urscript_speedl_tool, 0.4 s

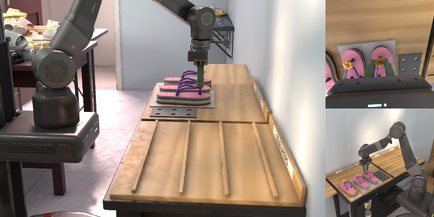R 130 372 1504, 0 100 0, -10 0 -99, 25. Base. Camera 459, 0 30 96, 100 1 0

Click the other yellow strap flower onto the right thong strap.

speedl(in_tool([0.000, -0.001, 0.001, 0.01, 0.00, 0.00]), a=5)
rq_move(174)
set_base([0.000, 0.000, 0.000])
